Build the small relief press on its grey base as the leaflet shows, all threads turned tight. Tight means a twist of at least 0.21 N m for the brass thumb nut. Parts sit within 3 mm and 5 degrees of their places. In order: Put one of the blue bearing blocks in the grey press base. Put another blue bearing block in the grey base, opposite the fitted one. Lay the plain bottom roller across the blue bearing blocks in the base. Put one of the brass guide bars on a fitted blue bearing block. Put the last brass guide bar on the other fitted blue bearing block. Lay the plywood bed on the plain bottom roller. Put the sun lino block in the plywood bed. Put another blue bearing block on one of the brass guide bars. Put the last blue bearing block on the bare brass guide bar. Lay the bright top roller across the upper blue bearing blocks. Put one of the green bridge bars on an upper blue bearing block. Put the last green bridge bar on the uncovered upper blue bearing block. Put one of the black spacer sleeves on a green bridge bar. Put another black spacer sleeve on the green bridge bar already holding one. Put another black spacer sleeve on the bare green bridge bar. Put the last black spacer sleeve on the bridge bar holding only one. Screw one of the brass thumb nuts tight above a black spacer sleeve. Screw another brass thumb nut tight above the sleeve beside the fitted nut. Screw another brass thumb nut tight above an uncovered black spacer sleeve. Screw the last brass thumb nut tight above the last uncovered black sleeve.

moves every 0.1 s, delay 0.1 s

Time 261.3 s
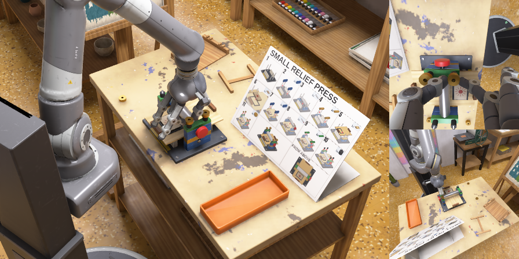C544 R495786554500600500409500459020t500476675i530606671m500519677r470601674e431649522

Re498500503
hold
hold
Rt500517494m500475489
Rt500506498i500501500m500490497
Rt500499500m500501500
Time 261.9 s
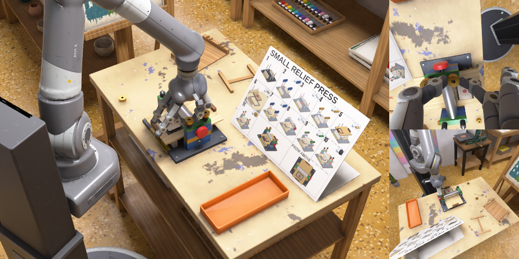C544 R496786554500600500405500468020t500476675i530606671m500519677r470601674e430649523

Rt500498500m500502500
Rt500497500i500501500m500503500
Rt500496500m500503500
Rt500495500i500508495m500506500r500511493
Rr500517489
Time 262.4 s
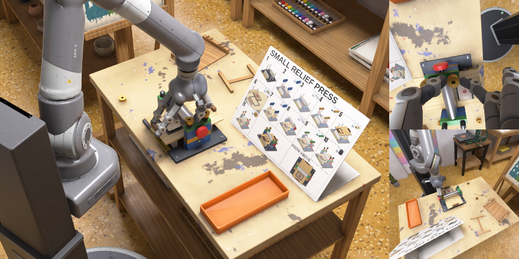C544 R496786553500600500405500468028t500472675i530607671m500523677r470601674e430649523

Rt500498500i500514489m500504500r500518488
Rm500502501r500512491
Ri500507494r500507494
Ri500506495m500501501r500505496
Rr500505496
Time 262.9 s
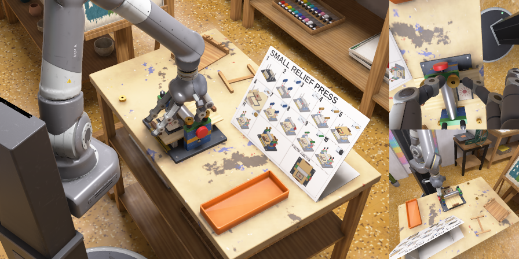C544 R496786553500600500405500468036t500469676i530616665m500528678r470620661e430649523

hold
Ri500505496
R500500500500498500500i500505496r500502498
R500500500500481500500i500505496
R501499500500461500500i500505495
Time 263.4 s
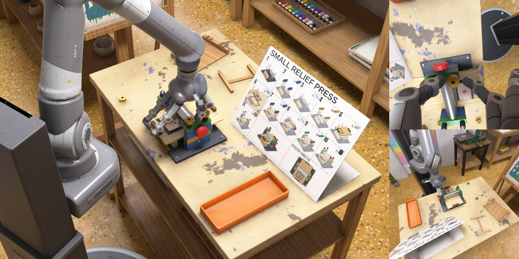C544 R496786553500600500406500466036t500469676i530620661m500528678r470623659e430649523

R501499499500452500500i500503497
R501500499500451500500
R500500500500451500500
R501500500500451500500t500503501m500496500r500502498
R501500500500451500500t500511501m500489500
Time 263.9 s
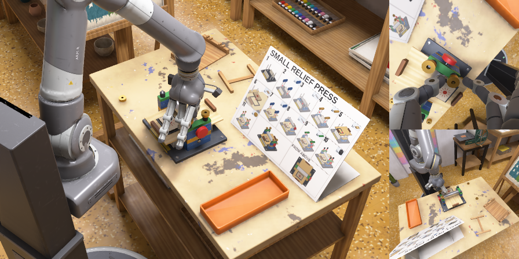C544 R496786553500600500465500406036t500469676i530624657m500528678r470623659e433649519

R501500500500452500500t500504499i500499501m500492498r500501499
R501500500500452500500t500502500i500501500m500498500r500502498
R500500500500454501500t500505498m500495498
R500499500500470500500t500514496i500496504m500482494r500499500
Rt500522492i500493506m500470487r500496503
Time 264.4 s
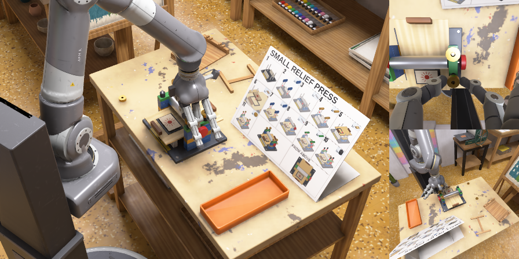C544 R496786553500600500560500420024t500474676i530625657m500521678r470621660e435648517

R500500500500499500500t500524490i500490508m500467484r500493505
Ri500492506m500467484r500494504
Ri500492506r500496503
R500499499500501500500i500492505
R500500499500512500500i500492505r500501499
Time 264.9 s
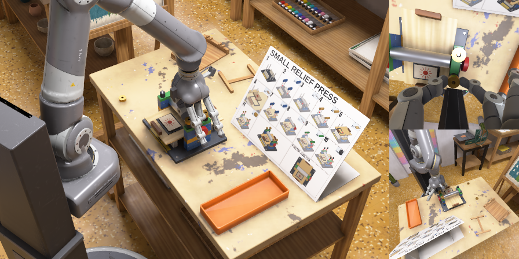C544 R496786553500600500562500422020t500476675i530613667m500520677r470607671e435648517

R500500499500524500500i500492505
R500499499500530500500i500492505
R500499500501531500500i500492504
R500500500501531500500
R499500499500531500500
